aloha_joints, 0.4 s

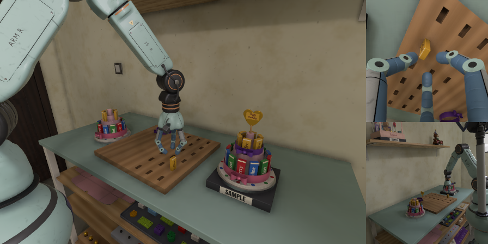R joints 25 26 112 4 38 -115, 409 -189 960, 0 1 -100, 5 100 1, 34, tips 0 -25 147, 22 12 147, -21 13 147. Torso joints 311. Base. Camera -73 -555 1286, 79 51 -34, 55 -84 0
[0.430, 0.452, 1.960, 0.068, 0.656, -2.000, 0.24, 0.000, -0.025, 0.147, 0.022, 0.012, 0.147, -0.021, 0.013, 0.147, 0.311, 0.000, 0.000, 0.000]

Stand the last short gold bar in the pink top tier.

[0.428, 0.461, 1.962, 0.064, 0.643, -1.998, 0.24, 0.000, -0.025, 0.147, 0.021, 0.013, 0.147, -0.021, 0.013, 0.147, 0.311, 0.000, 0.000, 0.000]
